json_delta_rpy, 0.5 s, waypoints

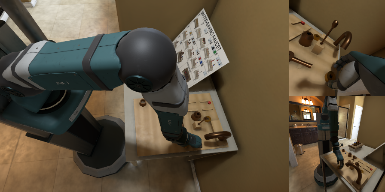R 597 40 48, 1 0 -100, 100 5 1, 42, tips 15 18 125, 24 75 126, 7 75 125. Base. Camera 408 -140 772, -10 46 -88, 97 26 2

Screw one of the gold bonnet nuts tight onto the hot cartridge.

{"arm": {"position": {"x": -1.5, "y": -0.7, "z": -22.4}, "rotation": {"roll": 0.0, "pitch": 0.3, "yaw": 0.1}, "grip": 0.44, "thumb": {"thumb_x": 0.1, "thumb_y": -0.6, "thumb_z": 0.0}, "index": {"index_x": 0.0, "index_y": 0.5, "index_z": 0.0}, "middle": {"middle_x": 0.0, "middle_y": 0.1, "middle_z": 0.0}}}
